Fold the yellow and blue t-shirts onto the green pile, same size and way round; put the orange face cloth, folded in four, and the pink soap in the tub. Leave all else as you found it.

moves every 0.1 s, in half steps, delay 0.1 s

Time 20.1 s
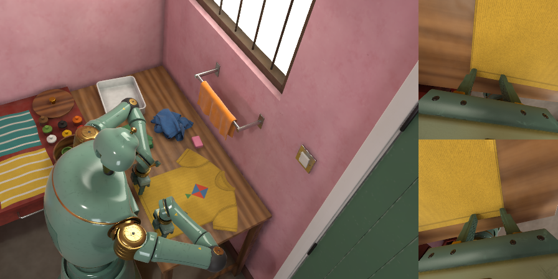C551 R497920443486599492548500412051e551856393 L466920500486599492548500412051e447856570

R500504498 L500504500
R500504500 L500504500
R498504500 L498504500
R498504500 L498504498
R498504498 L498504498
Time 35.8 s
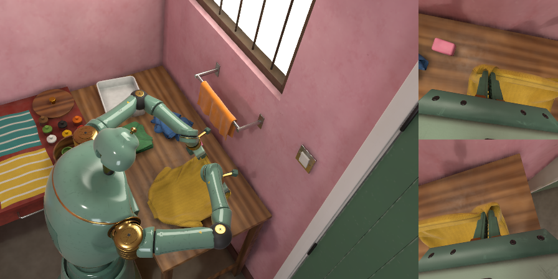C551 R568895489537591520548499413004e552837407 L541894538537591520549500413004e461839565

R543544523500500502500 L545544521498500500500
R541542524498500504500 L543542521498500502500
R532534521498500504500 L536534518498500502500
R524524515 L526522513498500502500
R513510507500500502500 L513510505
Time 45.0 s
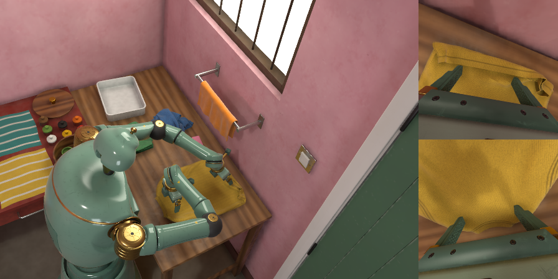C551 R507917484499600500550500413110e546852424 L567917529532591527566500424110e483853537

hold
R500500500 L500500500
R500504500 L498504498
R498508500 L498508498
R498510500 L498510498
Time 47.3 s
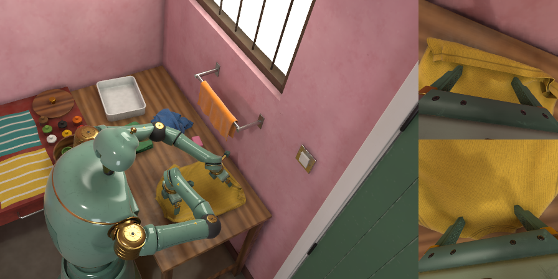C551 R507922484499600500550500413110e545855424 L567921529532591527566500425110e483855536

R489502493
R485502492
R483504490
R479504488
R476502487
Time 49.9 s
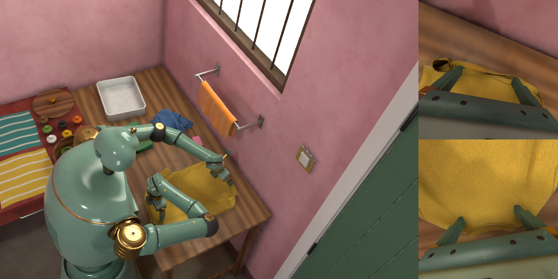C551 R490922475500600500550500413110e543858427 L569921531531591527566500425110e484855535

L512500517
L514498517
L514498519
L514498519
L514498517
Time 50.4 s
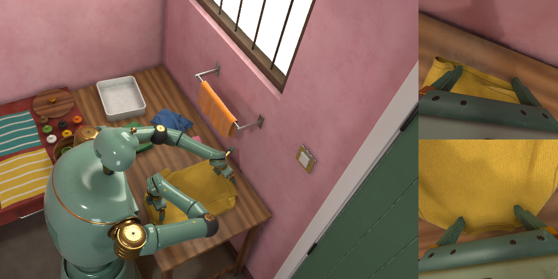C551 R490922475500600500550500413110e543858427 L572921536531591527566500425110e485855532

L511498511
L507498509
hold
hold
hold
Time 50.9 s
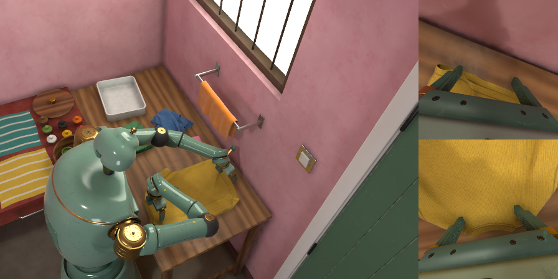C551 R490922475500600499550500413110e543858427 L574921538532591527566500425110e486855529

hold
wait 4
R500490498502500500490 L496488498500500500460
R504472498502500500490 L491474495500500500460
R512452499500500502490 L485458490500500500460
R520442498500498502460 L478454484498500502481
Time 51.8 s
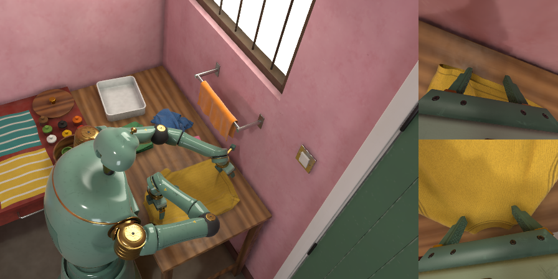C551 R492917474500600500550500414090e545855426 L573916537532591527566500425058e485853534

R526438497500494500461 L470456479495500509500
R532438494500488498500 L463460474489500513500
R536440494500486498500 L458464470488500515500
R538442496500486500500 L456468469488500515500
R540442496500486500500 L456470467488500515500
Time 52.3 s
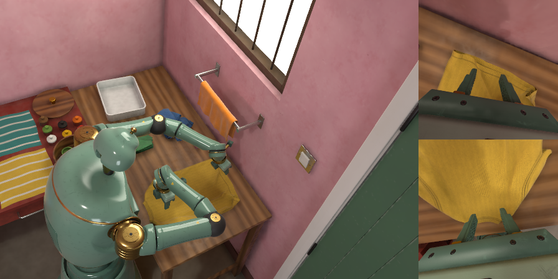C551 R500901474500600501558501419051e549842420 L563906530523595520565500424051e483845541

R540446496500486500500 L456470469488500515500
R532454496500488500500 L463474474489500513500
R522466496500492500500 L474480481491500511500
R512482497 L485490490
hold
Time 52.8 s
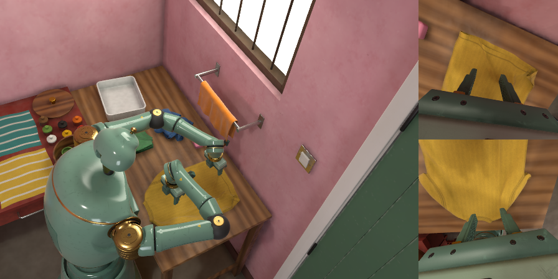C551 R508890473499600501565501424051e550834414 L556900524514598512565500424051e481841543

hold
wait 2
B500500499
B500500489
B500500472
B500500456
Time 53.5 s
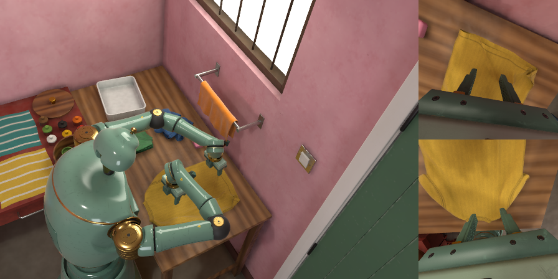C551 R508890471499600501564501423051e550834409 L557900522514598511564500423051e485841541

B500500447
B500500448
B500500459
L498498500 B500500477
hold
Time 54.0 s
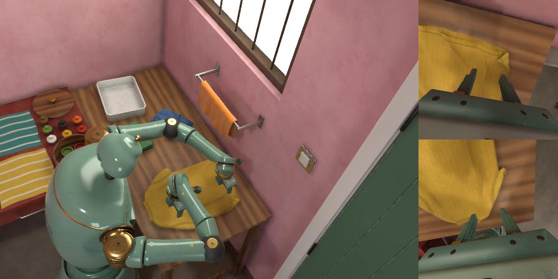C551 R513890456499600501550501413051e544834390 L570900498515598509550500413051e501841530

hold
hold
hold
R506512497500500500495 L501508494500500500485
R512526497 L505518489
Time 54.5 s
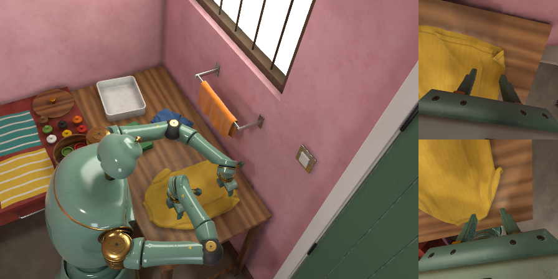C551 R513890456500600501550501413051e544835389 L570900497515598509550500413048e501841530

R519544494 L508530481502500498500
R525554493 L509538475
R527560491500498500500 L509542473502498498500
R529560491500498498500 L511544475
R529560493 L511542475500500496500
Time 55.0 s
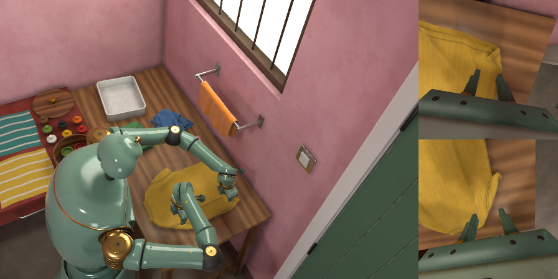C551 R520904454499600501550501414046e544842386 L573910492516598510551501414036e503847522

R527558493 L509542475500500496500
R521548494 L508534479
R515534494 L506522485502500498500
R508518497 L503510492
hold
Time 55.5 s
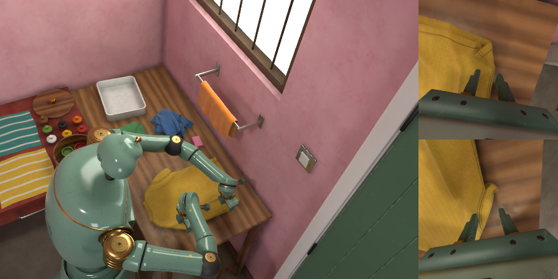C551 R526917452500600500550500414046e543848383 L575919486518598511551500414036e504852516

hold
hold
R498500502 L498500500
R498506504 L500502500
R496510504 L500504500
R494510505
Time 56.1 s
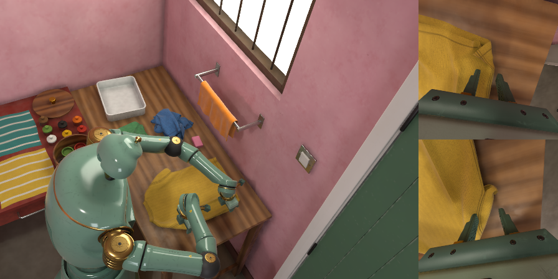C551 R526918453500600500550500414046e543849384 L575919486518598511551500414036e504853515

R496508502 L500502500
R498506502 L500504500
R498506500 L500504500
R498504500 L500504500
R498504500 L500504500
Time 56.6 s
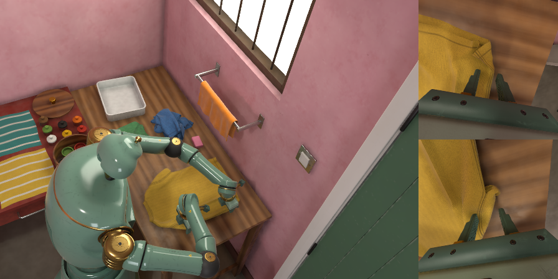C551 R525920453500600501550500414046e543851385 L575920486518598511551500414036e504853515

R500504500 L498504500
R500504498 L498504500
R500502498 L500504502
R498504500
R498504500 L500504500
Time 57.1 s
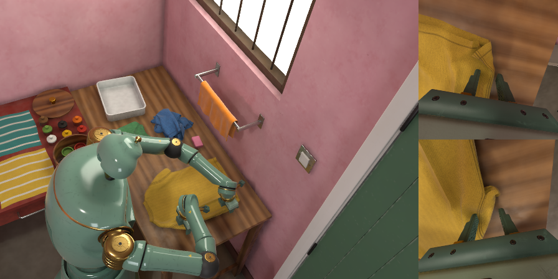C551 R525921453500600501550500414046e543851385 L576922487518598511551500414036e504854514

hold
R500502500
hold
R500500500498498500500
hold
hold
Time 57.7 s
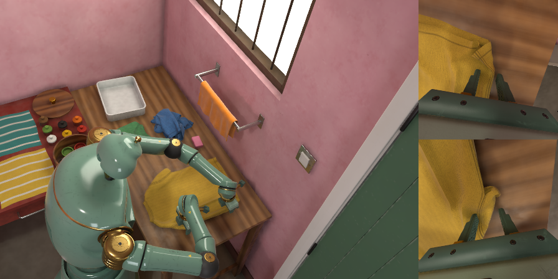C551 R525922453500600500551500414046e543851385 L576922487518598511551500414036e504854514

R498500502500500500460 L498504502500500500464
R495500507500500500460 L497504506
R493502511500500500460 L495504509
R493502513 L493504511
R491502513 L493504513
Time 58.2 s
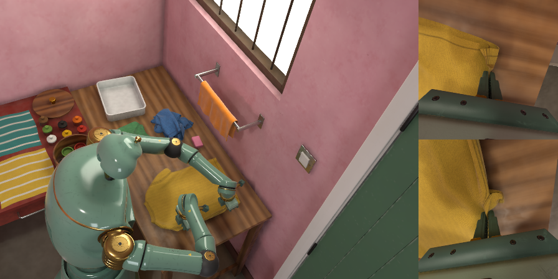C551 R524922455500600500551500414004e543852387 L575922488518598511550500414003e503854516

R491502511 L493504511
R493502509 L495504509
R495504507 L497504506
R496504504 L496504504
hold
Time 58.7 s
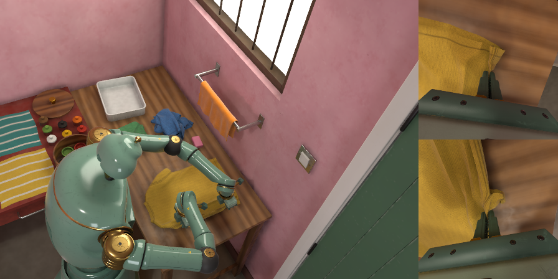C551 R523922457500600500551500414004e543852390 L574922489518598511550500414003e503854519

hold
hold
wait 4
R498496502498500498500 L498498504496498498500
R496486504496500496500 L497490506494498497500
R497474506493500495500 L495478509489500495500
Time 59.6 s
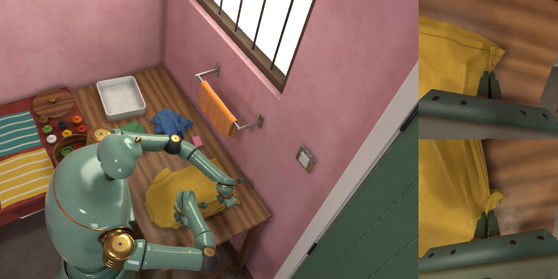C551 R522921458501600498551498414004e543851391 L574921490519598509551498414003e502854521

R495466507491502495500 L493470507487500493500
R493466509489502495500 L493468509485500492500
R491468513487500493500 L493472511483500492500
R492470517485500492500 L491474513481500490500
R488472517485500492500 L490476515479500488500
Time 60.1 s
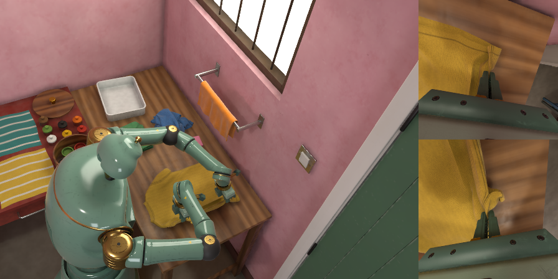C551 R521912461507599488550486414004e543843401 L572913493527596495550482415003e497853534

R486476522485500492500 L488478517476500487500
R487480524485500490500 L488482519476500487500
R485488524483500490500 L488488521479500488500
R485494524483500490500 L488494521479500488500
R485500526483500490500 L486502520479500488500
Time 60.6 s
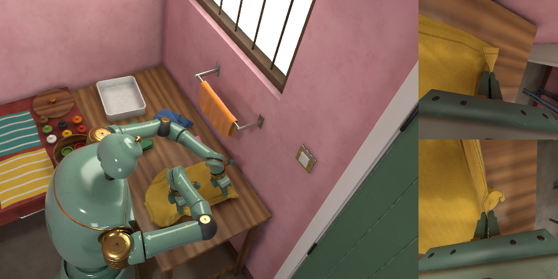C551 R517908467515595474548470418004e538837417 L569910498538590477547460421003e487858548

R485506526485500490500 L484508522479500488500
R485512524485498490500 L486512522479500488500
R484516522485498490500 L488516519481500488500
R486520520487500491500 L488520515483500490500
R488524517489500493500 L490522515483500490500
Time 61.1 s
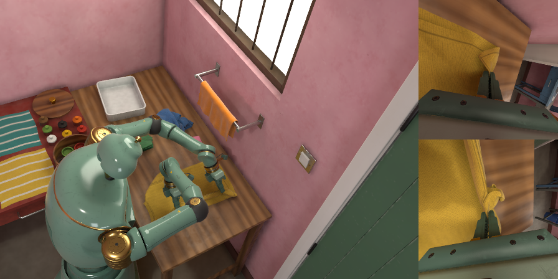C551 R514911473523589461545455423004e529837433 L565913504547580462542442430003e476867556

R491522511491500495500 L493520511487500491500
R493516509 L495516507491500495500
R496508502498500498500 L496508502
R500504500 L498502500498500498500
R500500500
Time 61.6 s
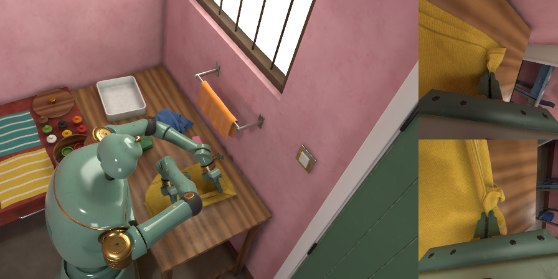C551 R513915475525587457544450425004e525839438 L564917505550575457539436434003e471871557

hold
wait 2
L500500498
L500500496
hold
hold
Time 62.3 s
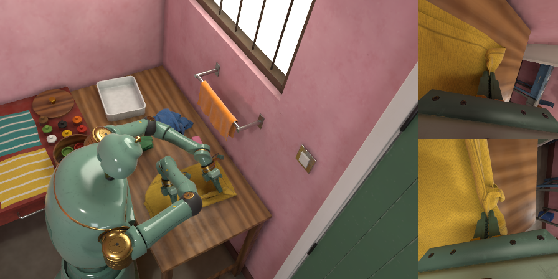C551 R513915475525587457544450425004e525839438 L564917505550575457539436434003e471872557

hold
R496496502504500502500 L498496502
R493494509507500505500 L496494504
R490490515511500509500 L495492509
R488488517515500510500 L493490513
R486490520519500510500 L491492513
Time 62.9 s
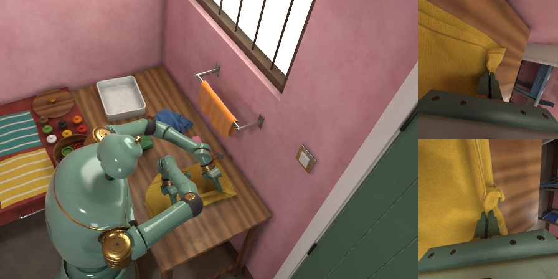C551 R511914478521590463546457422004e527839435 L564916506550575457539436434003e470871559

R486496522519500510500 L491496513
R487500524517500510500 L491500513
R484502522517500510500 L491502513500502500500
R488504517515500510500 L493504511
R491506513513500507500 L495504509
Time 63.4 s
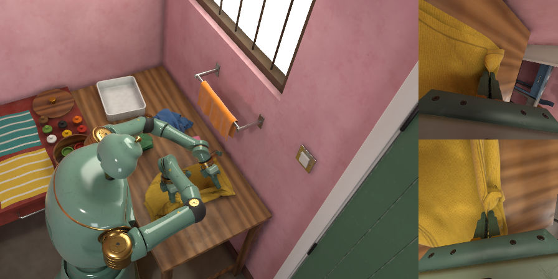C551 R508913483513597478549474417004e530843431 L562916510550575456539436434003e468870560

R495504507
hold
R500498500502500502500
hold
hold
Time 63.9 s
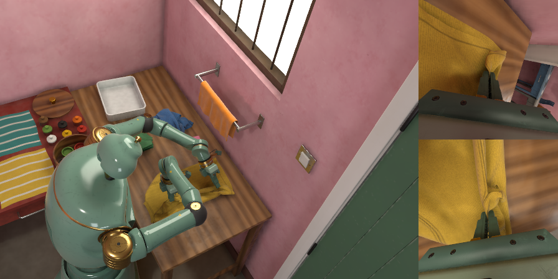C551 R507914485510598482549480416004e530844430 L561916511550575456539436434003e467871561

R498500500
R498498498498500498500
R501496494496500496500 L498498500
R507492487493498495500 L498496502
R510490481487498493500 L498496502
